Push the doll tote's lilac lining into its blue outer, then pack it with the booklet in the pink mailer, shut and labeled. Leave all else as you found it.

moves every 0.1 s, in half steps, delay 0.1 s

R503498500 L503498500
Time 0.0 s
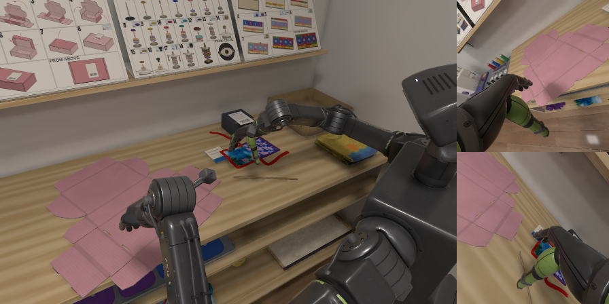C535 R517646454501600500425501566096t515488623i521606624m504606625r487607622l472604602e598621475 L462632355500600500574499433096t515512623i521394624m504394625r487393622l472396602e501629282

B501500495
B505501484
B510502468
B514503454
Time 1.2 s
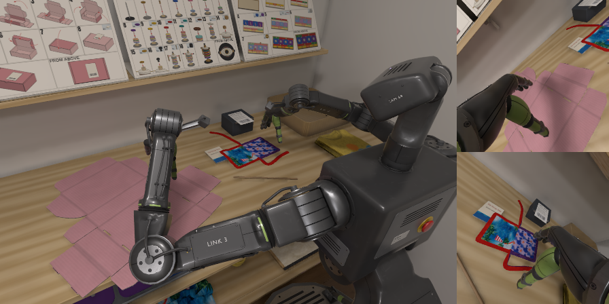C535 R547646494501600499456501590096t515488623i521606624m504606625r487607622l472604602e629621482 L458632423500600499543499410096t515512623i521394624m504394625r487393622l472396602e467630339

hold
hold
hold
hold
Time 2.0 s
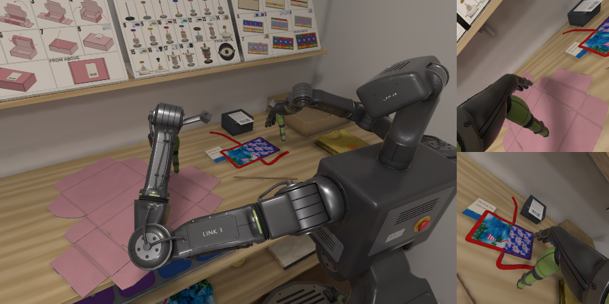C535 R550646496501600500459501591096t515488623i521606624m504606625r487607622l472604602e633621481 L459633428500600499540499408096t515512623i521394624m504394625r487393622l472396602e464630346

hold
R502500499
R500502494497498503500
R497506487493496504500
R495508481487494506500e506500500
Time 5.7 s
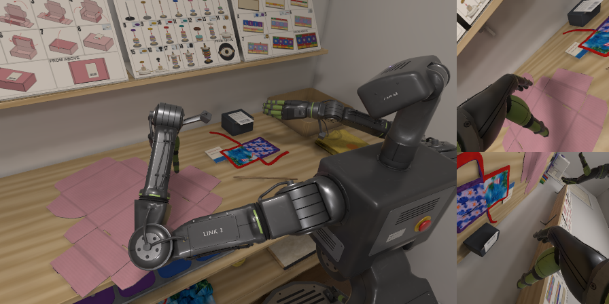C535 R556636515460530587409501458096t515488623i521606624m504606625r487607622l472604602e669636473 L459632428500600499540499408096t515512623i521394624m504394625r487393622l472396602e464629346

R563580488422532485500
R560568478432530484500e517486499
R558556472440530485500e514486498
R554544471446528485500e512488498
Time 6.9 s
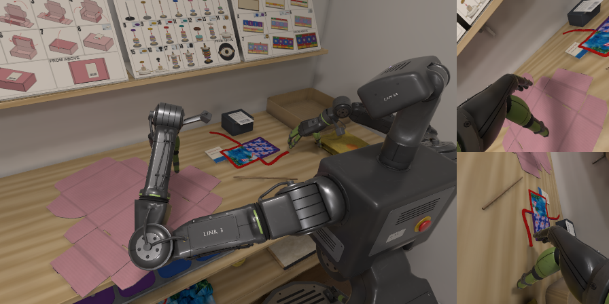C535 R584665499508597524400506506096t515488623i521606624m504606625r487607622l472604602e675633472 L459632428500600499540499408096t515512623i521394624m504394625r487393622l472396602e464629346

hold
hold
R503498500
R504496499
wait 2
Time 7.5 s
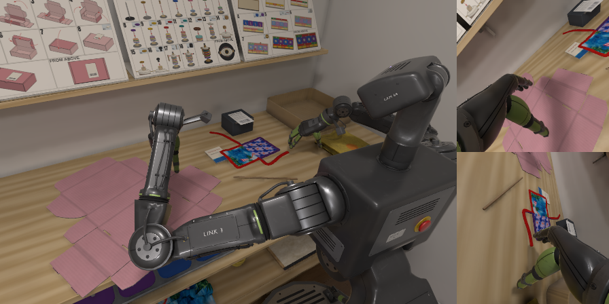C535 R584665499508597524400507506096t515488623i521606624m504606625r487607622l472604602e676633471 L459632428500600499540499408096t515512623i521394624m504394625r487393622l472396602e464629346

hold
Lt500489501m500512500r500508501l500508504
Lt499480502i501507502m500519501r500519503l498512506
Lt499466502m500519500r498519503l496517507
Lt499466501i500507502m500515500r497519501l497517505
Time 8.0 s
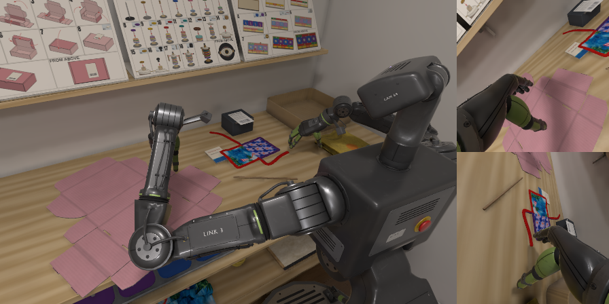C535 R584665499508597524400507506096t515488623i521606624m504606625r487607622l472604602e676633471 L459632428500600499540499408070t514491626i522400626m504411626r487410624l469408608e464629346

Lt500471499i500507501r498519499l498517504
Lt501482498r500518498l500517502
Li500504500r502518496l503516500
Li500505500r503517495l505515499
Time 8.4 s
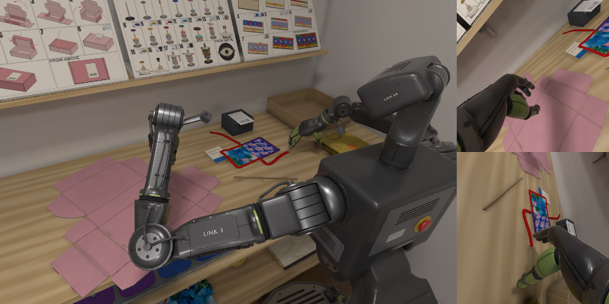C535 R584665499508597524400507506096t515488623i521606624m504606625r487607622l472604602e676633471 L459632428500600499540499408035t514463625i522407627m504420626r485430623l468428612e464629346

Li499506500r502516494l506515498
Li499506499r502516492l506514496
Li500505499r502515491l506514495
Li500505499r502514490l505514494
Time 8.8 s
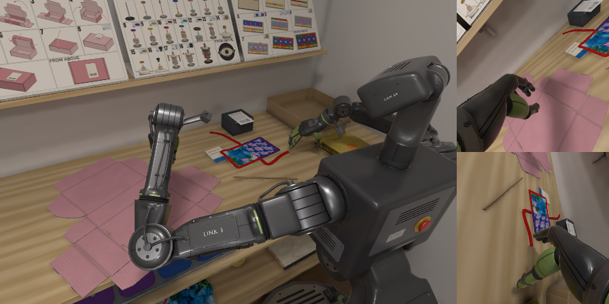C535 R584665499508597524400507506096t515488623i521606624m504606625r487607622l472604602e676633471 L459632428500600499540499408029t515461624i521414626m504420626r488452614l476448609e464629346

Li500505499r502513489l505513493
Lr502512488l505512492
Lr502511488l505509493
L504496499r501509487l504506494
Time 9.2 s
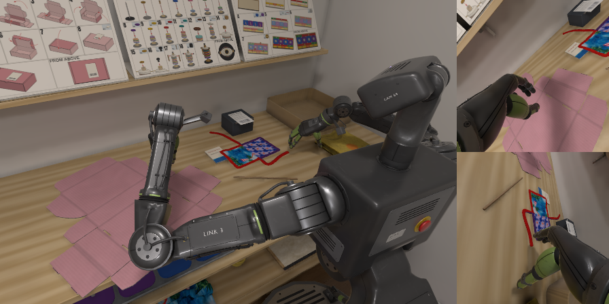C535 R584665499508597524400507506096t515488623i521606624m504606625r487607622l472604602e676633471 L459632428500600499540499408026t515461624i521420625m504420626r491469600l481464600e464629346

Lr501507488l503504495
Lr500504491l503502496
Lr500501492l503501496
L502496499r500500494l503500496
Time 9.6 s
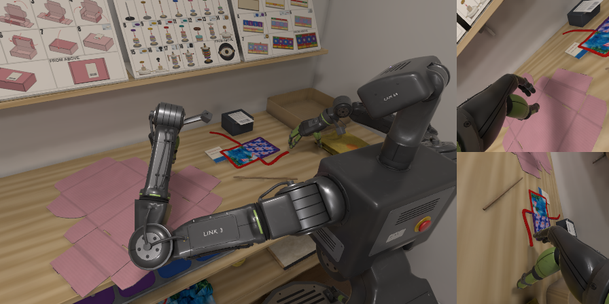C535 R584665499508597524400507506096t515488623i521606624m504606625r487607622l472604602e676633471 L459632428500600499540499408026t515461624i521420625m504420626r492477587l482471593e464629346

Lr500499495l501496499
Lr500499494l503501496
Lr500499494l503502494
Lr500499494l503502493
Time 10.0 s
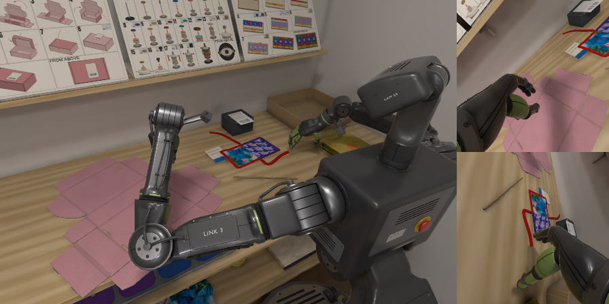C535 R584665499508597524400507506096t515488623i521606624m504606625r487607622l472604602e676633471 L459632428500600499540499408026t515461624i521420625m504420626r492475579l482471589e464629346

Lr499498495l503501495
Lr499498495l503500495
Lr499498495l503500495
Lr499497495l502500495
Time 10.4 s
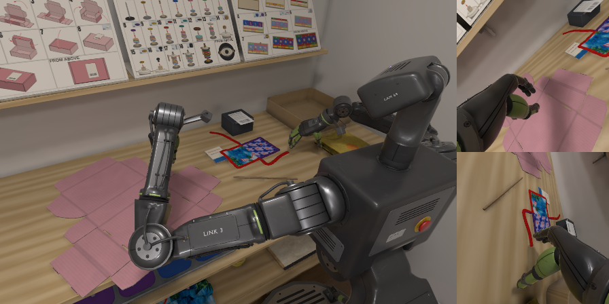C535 R584665499508597524400507506096t515488623i521606624m504606625r487607622l472604602e676633471 L459632428500600499540499408026t515461624i521420625m504420626r492473571l482473582e464629346

Lr499497496l502500495
Lr500497496l502500495
Lr500497496l502499495
Lr499497496l502499495
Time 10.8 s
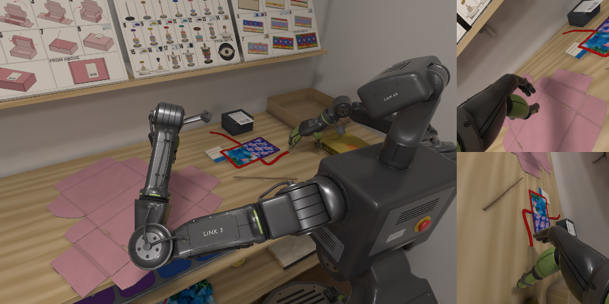C535 R584665499508597524400507506096t515488623i521606624m504606625r487607622l472604602e676633471 L459632428500600499540499408026t515461624i521420625m504420626r491469565l482473576e464629346

Lr499496497l501499495
Rt501489496i501510496m500515496r500490501l500489505 Lr499496497l501499495
Rt501484493i502509496m500518495r499481503l497487506 Lr499496497l501499495
Ri502509496m500515495r497481502l496483507 Ll501498495
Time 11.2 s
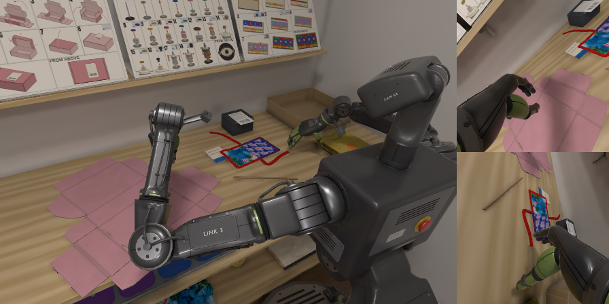C535 R584665499508597524400507506096t516482621i522610622m504615623r487600622l472598606e676633471 L459632428500600499540499408026t515461624i521420625m504420626r490464560l482472569e464629346

Ri501508496m500510497r497481500l497483504 Ll501498496
Ri501508495m500507498r499481499l498483503 Ll501498496
Ri501509495m500506499r501482497l501483502 Ll500498496
Ri500508495m500503499r502483496l504484500 Ll500498496
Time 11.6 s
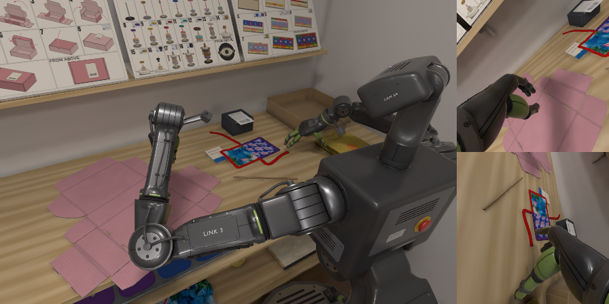C535 R584665499508597524400507506096t516473616i523619618m504629619r485574623l467576611e676633471 L459632428500600499540499408026t515461624i521420625m504420626r490462558l482470564e464629346

Ri500507495r502483495l505485499 Ll500498496
Rr502484493l506485497 Ll500497496
Rr502485492l506486496
Rr502486491l506486495 Ll500497497
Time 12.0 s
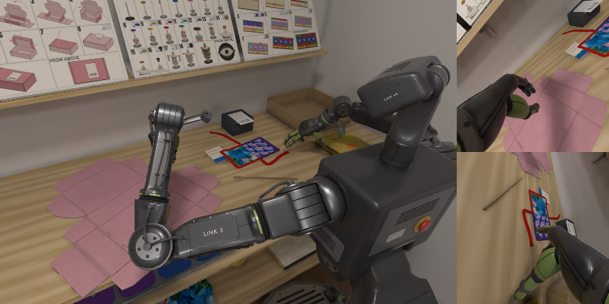C535 R584665499508597524400507506096t516473616i523623616m504632618r488550614l475553609e676633471 L459632428500600499540499408026t515461624i521420625m504420626r490462558l480466558e464629346

Rr502487490l505487494 Ll500497497
Rr503488489l505487493 Ll500497497
Rr502489489l502498497 Ll500498498
Rr501490488l503493494
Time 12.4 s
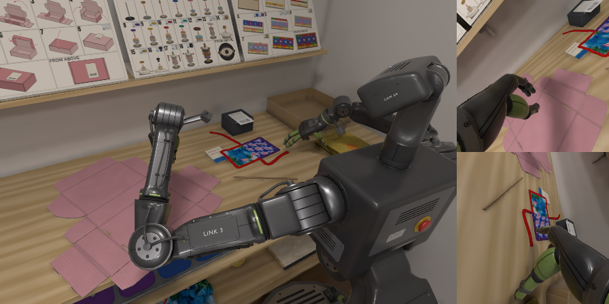C535 R584665499508597524400507506096t516473616i523623616m504632618r491534601l480538602e676633471 L459632428500600499540499408026t515461624i521420625m504420626r490462558l479463555e464629346

Rr501491487l504493493
Rr501492487l505492492
Rr501495489l504496494
Rr500498491l503498495
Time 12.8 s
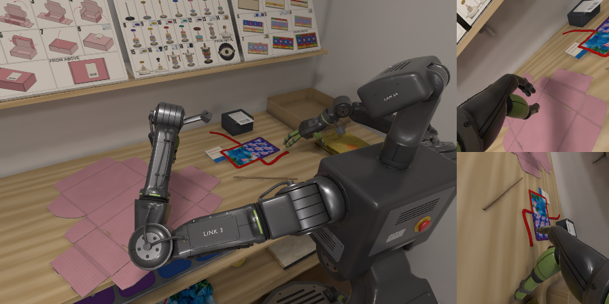C535 R584665499508597524400507506096t516473616i523623616m504632618r492525587l482530594e676633471 L459632428500600499540499408026t515461624i521420625m504420626r490462558l479462555e464629346

Rr500500493l503499496
Rr500501494l503499496
Rr500501494l503500496
Rr500501494l502500496
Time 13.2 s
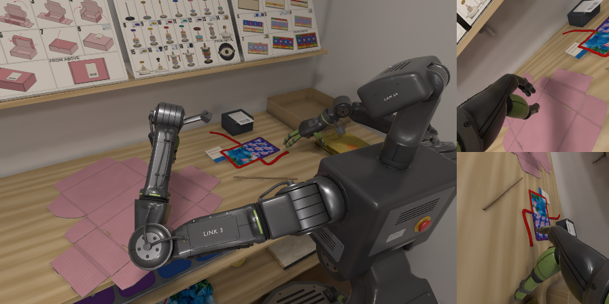C535 R584665499508597524400507506096t516473616i523623616m504632618r492525577l482528587e676633471 L459632428500600499540499408026t515461624i521420625m504420626r490462558l479462555e464629346

Rr499502495l502500496
Rr499502495l502500495
Rr499502495l502500495
Rr500502495l502501497
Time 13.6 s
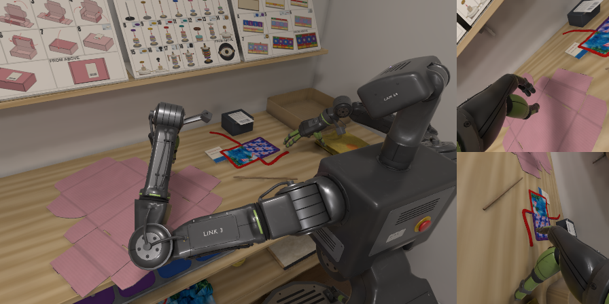C535 R584665499508597524400507506096t516472616i523623616m504632618r492527571l482527582e676633471 L459632428500600499540499408026t515461624i521420625m504420626r490462558l479462555e464629346

Rr500503496l502500495
Rr500503496l502500495
Rr499503496l502500495
Rr499503496l502501495
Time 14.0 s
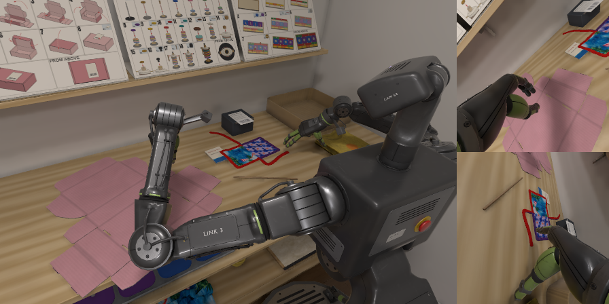C535 R584665499508597524400507506096t516472616i523623616m504632618r492531565l482527576e676633471 L459632428500600499540499408026t515461624i521420625m504420626r490462558l479462555e464629346

Rr499504497l502501495
Rr499504497l501501495
Rr499504497l501501495
Rl501501496
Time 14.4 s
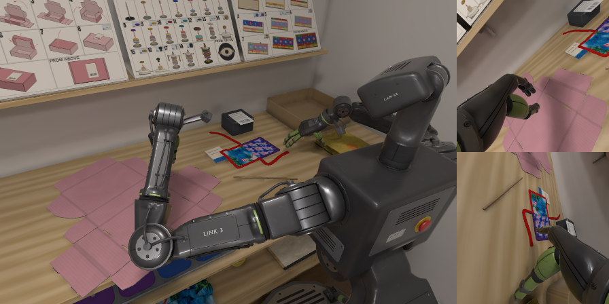C535 R584665499508597524400507506096t516472616i523623616m504632618r490536560l482528570e676633471 L459632428500600499540499408026t515461624i521420625m504420626r490462558l479462555e464629346

Rl501502496
Rl501502496
Rl500502496
Rl500502496
Rl500502496 L507500505500502500500
Rl500502496 L516504516500504500500
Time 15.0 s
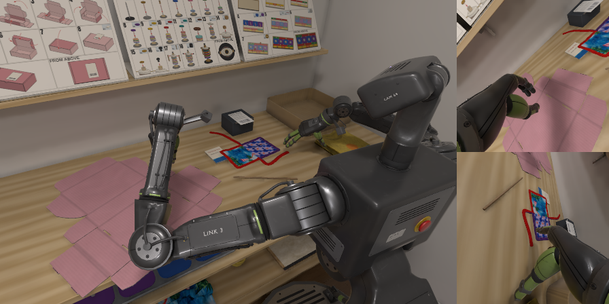C535 R584665499508597524400507506096t516472616i523623616m504632618r490538559l481531562e676633471 L459632428500600499540499408026t515461624i521420625m504420626r490462558l479462555e464629346

Rl500503496 L528512534500508500500
Rl500503497 L545518554500514500500
Rl500503497 L557522567498518501500
Rl500503497 L561526572498518501500
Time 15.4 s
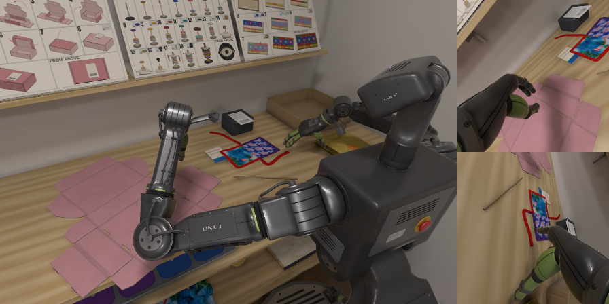C535 R584665499508597524400507506096t516472616i523623616m504632618r490538559l480535557e676633471 L468636439500600499531499405026t515461624i521420625m504420626r490462558l479462555e464634359

Rl500503497 L562528573500518500500
Rl500502498 L563526575500520500500
L562526573500520500500
L562526573500518500500
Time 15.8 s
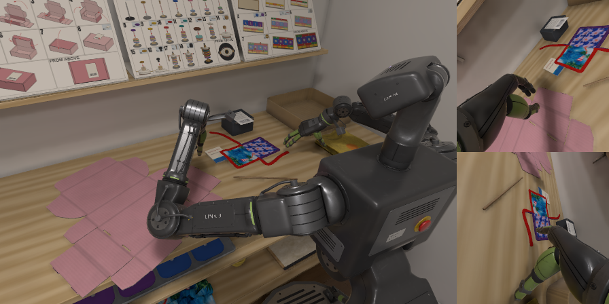C535 R584665499508597524400507506096t516472616i523623616m504632618r490538559l479538555e676633471 L480642454500600498518498402026t515461624i521420625m504420626r490462558l479462555e467638372

L560526575500518500500
L560526575500518500500
L562528573500520500500
L562526573500520500500
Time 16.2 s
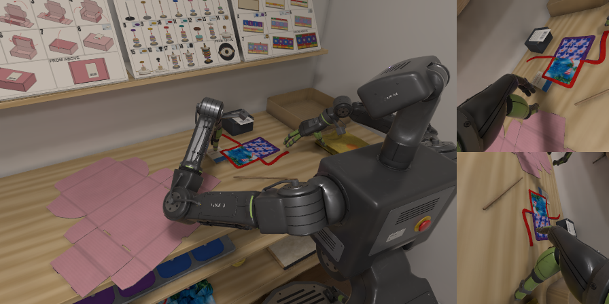C535 R584665499508597524400507506096t516472616i523623616m504632618r490538559l479538555e676633471 L495649473500600496502496400026t515461624i521420625m504420626r490462558l479462555e475642391

L562526573500518500500
L562526573500518500500
L560526575500520500500
L559526573503520500500
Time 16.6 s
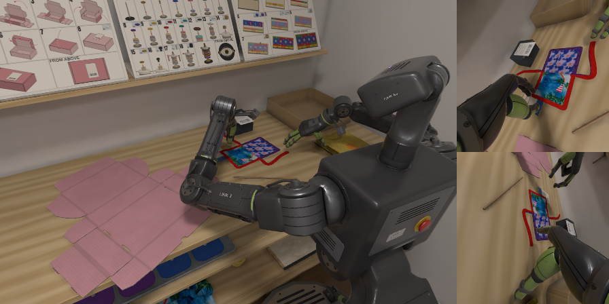C535 R584665499508597524400507506096t516472616i523623616m504632618r490538559l479538555e676633471 L508656490499600495487495401026t515461624i521420625m504420626r490462558l479462555e485643406

L559526573503518500500
L559526573500518500500
L559526570500518500500
L558526569502518499500
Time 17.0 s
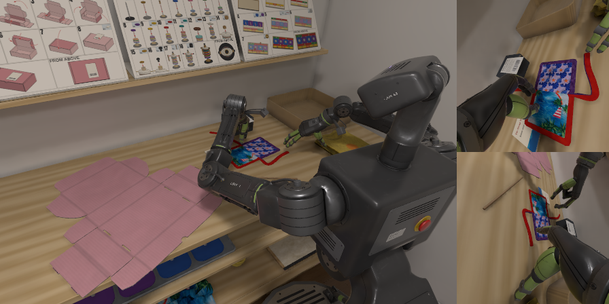C535 R585665499508597524400506506096t516472616i523623616m504632618r490538559l479538555e676633471 L521662506498600495473494404026t515461624i521420625m504420626r490462558l479462555e497640419

L546520558502514499500
L531514540500510500500
L517506520503506500500
L505500506
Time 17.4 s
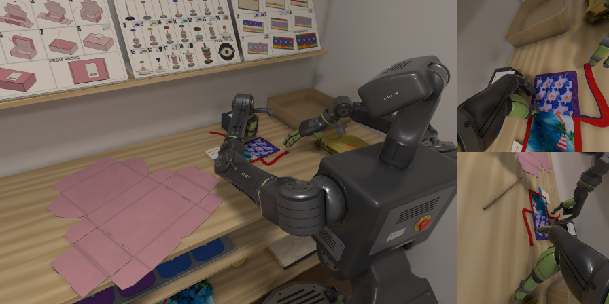C535 R585665500508597524400506506096t516472616i523623615m504632618r490538559l479538555e676633471 L529666516498600494465494407026t515461624i521420625m504420626r490462558l479462555e505637425

L499498498
hold
hold
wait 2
L497498497
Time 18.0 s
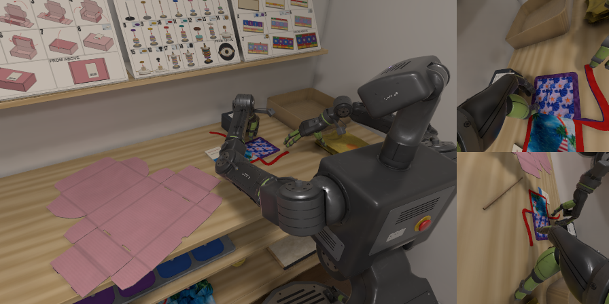C535 R585665499508597524400506506096t516472616i523623615m504632618r490538559l479538555e676633471 L529666516498600496465495407026t515461624i521420625m504420626r490462558l479462555e506637426

hold
L497496497
hold
hold
L502504499
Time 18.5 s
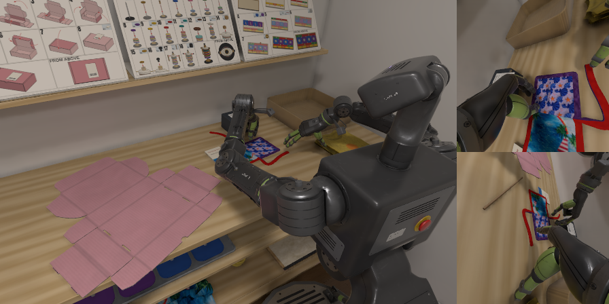C535 R585665499508597524400506506096t516472616i523623615m504632618r490538559l479538555e676633471 L529666516498600496465495407026t515461624i521420625m504420626r490462558l479462555e506637426

L502512499
L504522499
L506528500
L506528500
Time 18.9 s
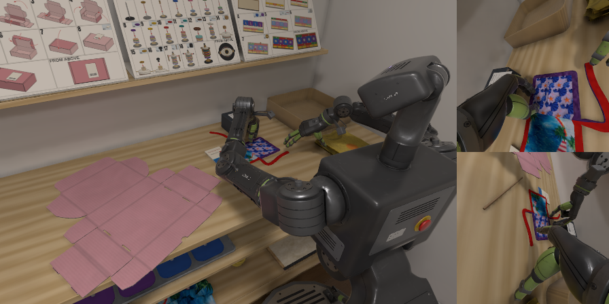C535 R585665499508597524400506506096t516472616i523623615m504632618r490538559l479538555e676633471 L530669517498600496465495407026t515461624i521420625m504420626r490462558l479462555e506638425

L504524499500500500500
L502522499
L500518497
L500512497
